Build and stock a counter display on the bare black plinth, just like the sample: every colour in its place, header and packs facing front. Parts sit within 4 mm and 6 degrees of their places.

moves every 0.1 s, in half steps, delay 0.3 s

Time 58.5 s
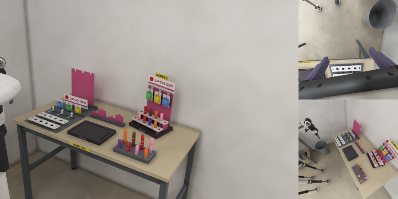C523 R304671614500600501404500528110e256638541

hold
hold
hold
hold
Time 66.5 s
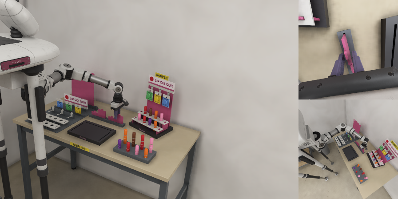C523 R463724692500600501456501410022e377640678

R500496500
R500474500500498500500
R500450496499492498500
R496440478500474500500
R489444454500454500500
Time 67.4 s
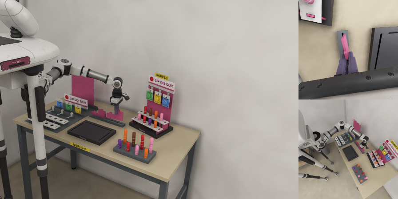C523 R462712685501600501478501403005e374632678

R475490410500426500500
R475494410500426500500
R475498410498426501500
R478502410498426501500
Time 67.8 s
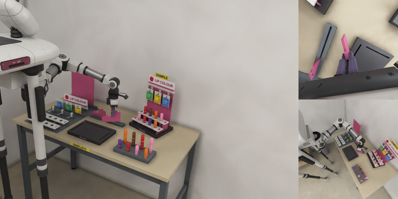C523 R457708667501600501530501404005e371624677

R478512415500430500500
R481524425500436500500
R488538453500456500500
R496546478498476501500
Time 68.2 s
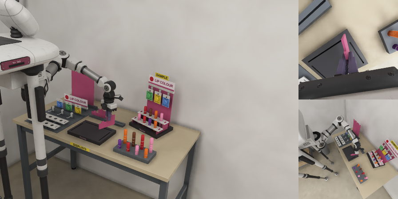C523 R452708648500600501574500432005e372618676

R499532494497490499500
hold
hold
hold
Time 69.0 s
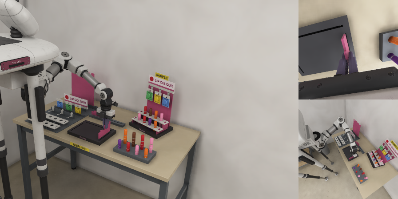C523 R450716639501600500590499456005e376620675

R500520500
R500520500
R500518500
R500514500503500501500
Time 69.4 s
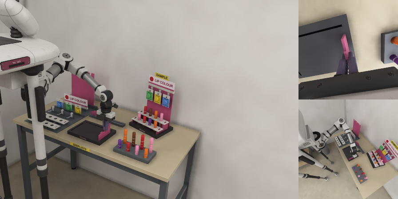C523 R450720639501600500590499456005e377622676

hold
hold
hold
R500500500500500500510
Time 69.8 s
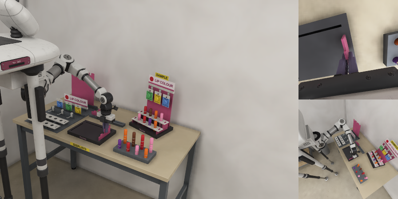C523 R451723639500600501590500456005e378624676

hold
hold
hold
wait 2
R500486500
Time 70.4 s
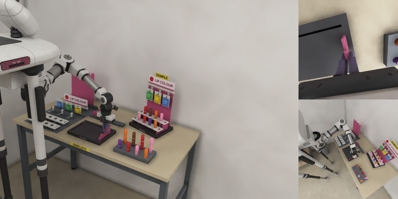C523 R450723639500600501590500456014e379624676

R500462500
R499440503500502500500
R497430504500506500500
R494432523498520501503
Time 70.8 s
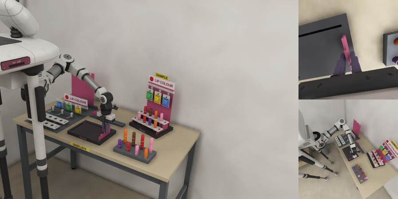C523 R450722639500600501590500456015e379623676

R485442556498540501500
R476456588500556500506
R469468605500568500500
R466478613500572500504
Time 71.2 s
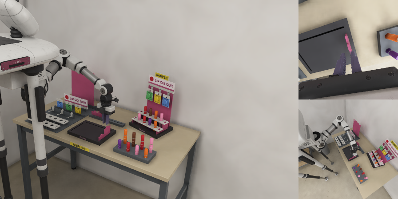C523 R450709641500600501586500450015e373616675

R464486616500574500500
R465492618500574500503
R465496618500574500500
R465500618500574500500
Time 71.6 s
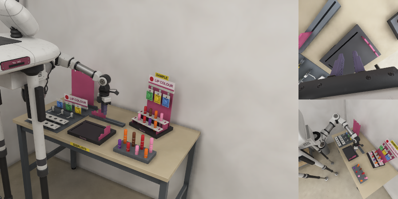C523 R443701664501600500550500414025e358616676

R465506618500574500500
R466518613503570501500
R470532602502566499500
R477544576502552499503
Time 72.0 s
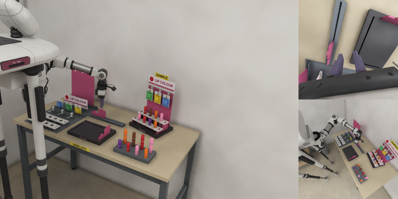C523 R435700689501600500499500400028e348621676

R487550542500532500500
R498540514501514502500
R502520504
R502504499502502499500
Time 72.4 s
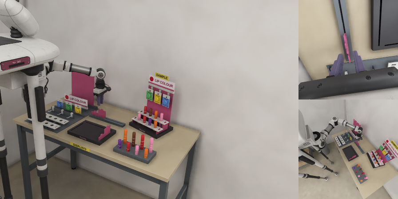C523 R429707708501600500459500409028e345629678

hold
hold
hold
R500500500
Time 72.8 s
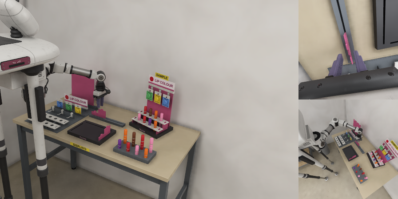C523 R429711709501600500455500411031e346632678

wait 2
R500518500
R500536500501498502500
R499548498
R499550498
R500540500
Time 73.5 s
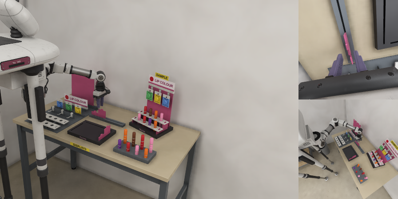C523 R429712709501600500455501411031e346633678

R498528501500500500470
R500514500
hold
R500500500
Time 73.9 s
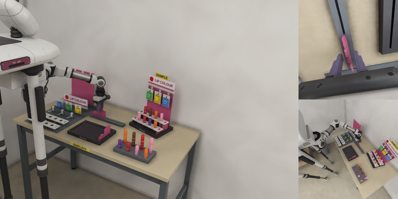C523 R429722708500600501456500410031e348638679

hold
hold
hold
hold
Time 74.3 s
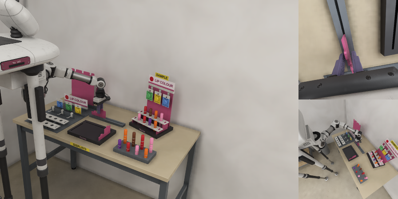C523 R429724708500600501456500410012e348639679

R500496500
R500474500
R498450496500494500500
R486440480500474500500
R473446460500454500500
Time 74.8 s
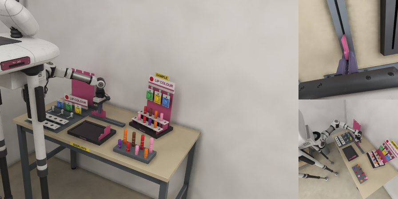C523 R429723708500600501456500410005e348639679

R463460443500438500500
R455474431500430500500
R452484426500426500500
R449488425497426499500
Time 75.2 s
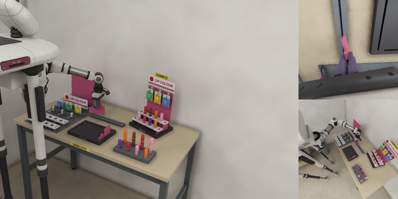C523 R426712703500600501478501403005e343631677

R449490425497428499500
R448492423498428501500
R450496422500426500500
R451500424500426500500e453478472
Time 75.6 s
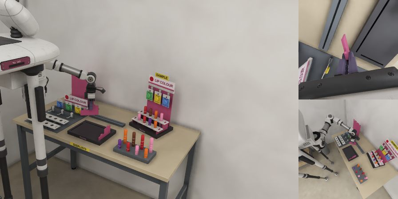C523 R415708687500600501530501405005e332623673

R454510429500430500500
R458524438498436501500
R473538460498456501500
R488544479498476501500
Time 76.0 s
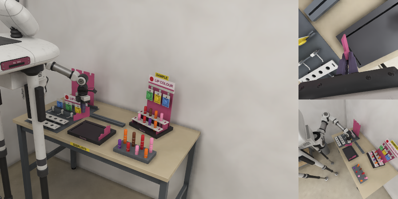C523 R405708671501600501574501432005e322617667

R496530493500490500500
R499512498
hold
hold
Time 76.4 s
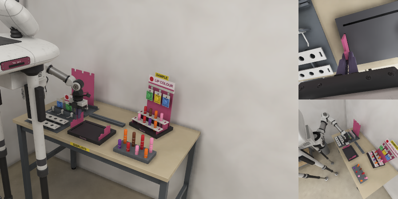C523 R400716664500600500589500455005e318618666

R501508502
R500516500
R500520500
R500518500
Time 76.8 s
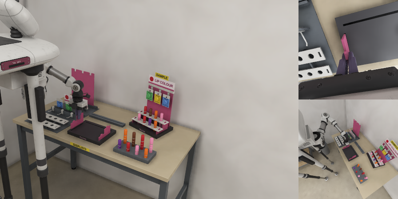C523 R400716664500600501590500456005e318619666

R500520500
R500520500499500498500
R499516503
R498512501
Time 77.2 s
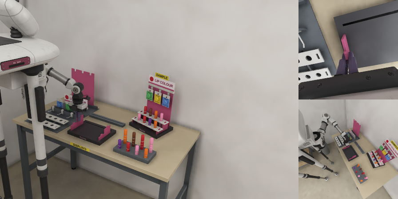C523 R400720664500600501590500456005e319621667

R500508500
hold
hold
R500500500500500500510
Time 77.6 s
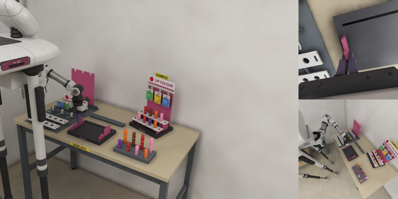C523 R400723664501600500590499456005e319624668

hold
hold
hold
R500496500
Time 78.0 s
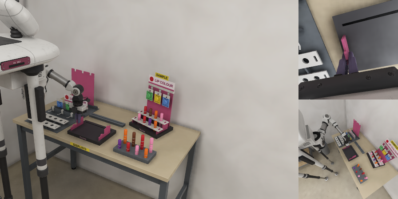C523 R400724664500600500590500456007e319624668

R500476500
R500452500500502500500
R498434501500506500500
R494432501500512500511
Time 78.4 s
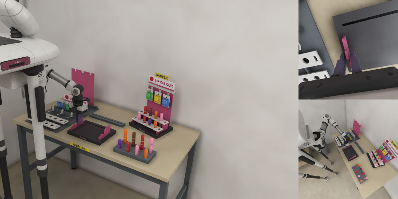C523 R400723664500600500590500456015e319624668

R474450497500530500500e459490471
R454472496500550500523e436520465
R436494496500564500500e427522456
R427506496500568500534
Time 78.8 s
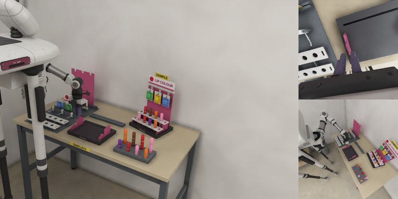C523 R399710664500600500586500449015e316616664

R426512494500570500500
R427514496500570500540
R427516496500570500533
R425518497500570500525
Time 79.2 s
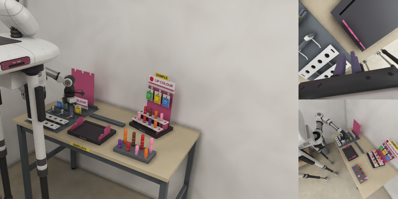C523 R385709663501600500555500417018e302619655

R427518496500572500500
R428522495500572500503
R431532496501568502500
R438542497501562502500
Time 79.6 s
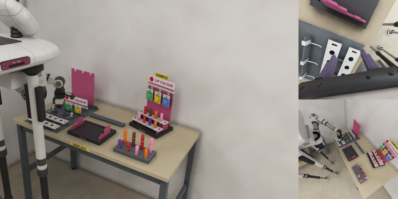C523 R370712662501600500508500400065e290619641

R462548499500544500500
R482548500500524500500
R496532500500510500500
hold
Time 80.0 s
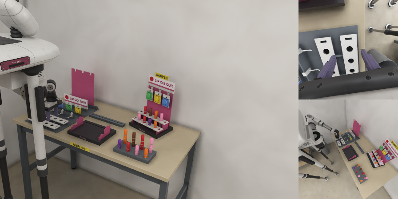C523 R356719661500600500462500408068e283619630

hold
hold
R498522501501500502500
R498542501
R500544500
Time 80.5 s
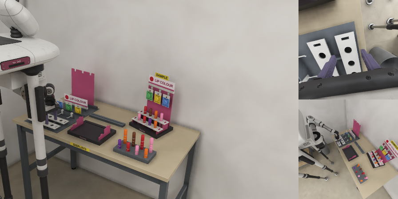C523 R355725661501600500455501410068e282623630

R500534500500500500460
R500520500500500500460
R500506500500500500460
R500500500500500500460
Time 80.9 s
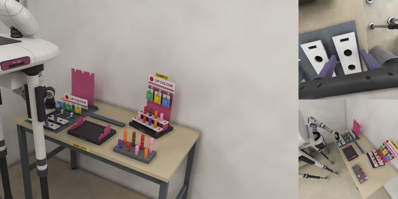C523 R355731662500600501455501410068e282627632

R500500500500500500490
R500500500500500500490
R500496500500500500490
R502476499
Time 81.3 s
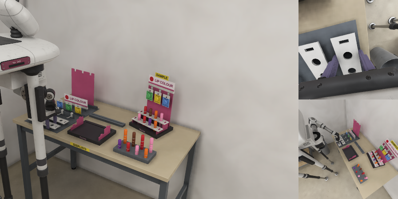C523 R355734662500600501455501411053e282629633

R511454499
R538440497
R572438493e534482546
R599446489
R614454482500500500500
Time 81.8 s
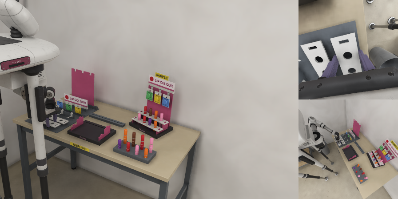C523 R356729662500600501456501410053e283626632

R620464472
R620470463
R617478453
R616484449
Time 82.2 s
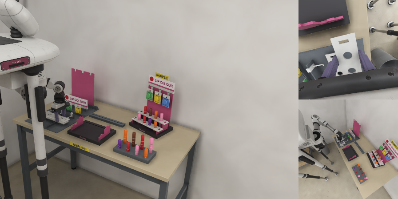C523 R372718660500600501455501410053e293623646

R616490447
R616494447
R616500447
R615508448
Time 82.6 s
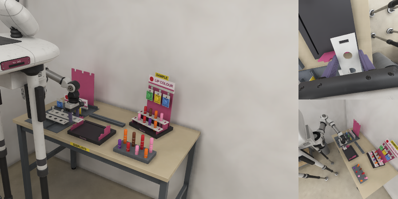C523 R400712650500600501456501410053e315625666

R602520454
R582534464
R550542480
R522542491
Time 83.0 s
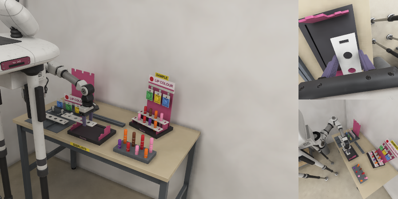C523 R424712639500600501456500410053e346629678

R504528498
hold
hold
hold
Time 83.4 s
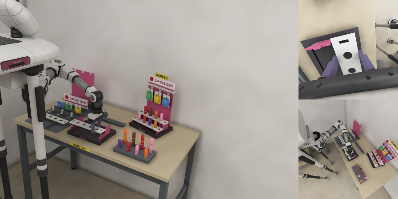C523 R436720634500600500456500410053e363635679

R501506502
R502514504
R503518501
R500518500
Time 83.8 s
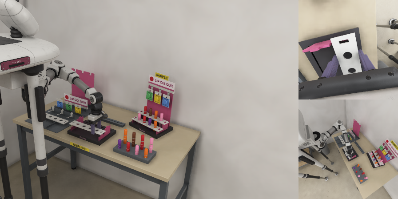C523 R436722634500600500456501410053e363636680

R499516498
R500512500
R500508500
hold
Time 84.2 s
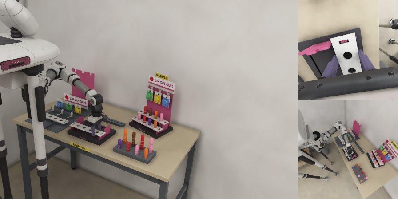C523 R436725634500600500456501410053e363638680

R500500500
hold
R500500500500500500511
hold
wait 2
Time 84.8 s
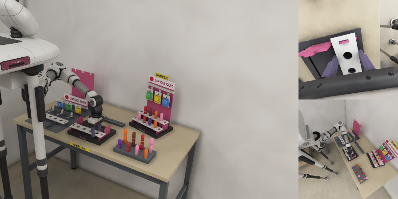C523 R436727634500600500456501410053e364639680

R500496500
R500474500e493492499
R497452504
R484444512
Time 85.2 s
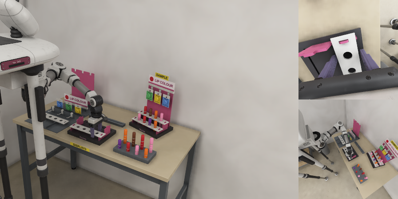C523 R436727634501600500456501410064e364639680

R461448526
R433458544
R408468561
R393480568
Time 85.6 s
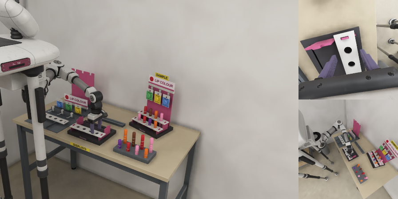C523 R435719635501600501456501410064e360635679

R390488570498500501503
R389494573
R389498573501500502500
R389502573
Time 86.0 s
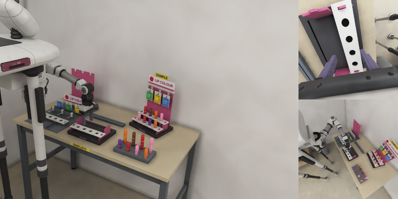C523 R417712646501600501455501410064e335628675

R389506573
R389514573
R392524571
R402538564
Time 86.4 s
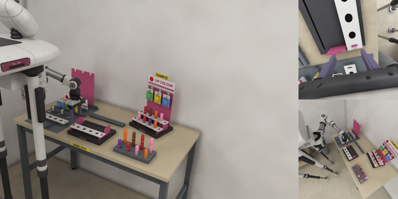C523 R397711660500600500455500411067e308624660

R419546553
R450550534
R478548515
R495532503
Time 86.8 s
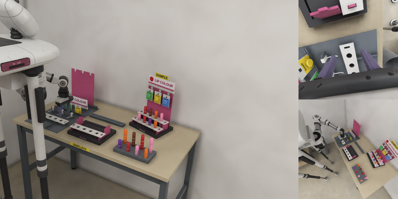C523 R374714675500600500455500410067e292625646

hold
hold
hold
R501518502
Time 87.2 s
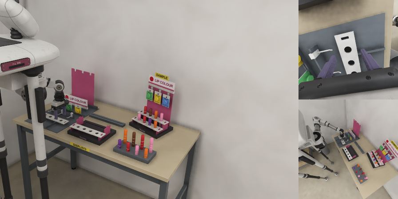C523 R365725681500600500455500411067e290630644

R503538501
R502544499
R500534500502500499460
R499518498502500499460
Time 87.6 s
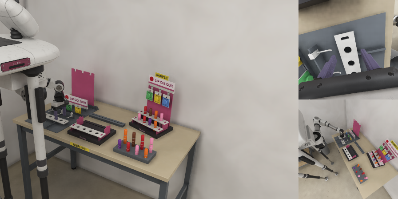C523 R364726681500600501455500410067e290631645

R500506500500500500460
hold
R500500500500500500460
R500500500500500500490
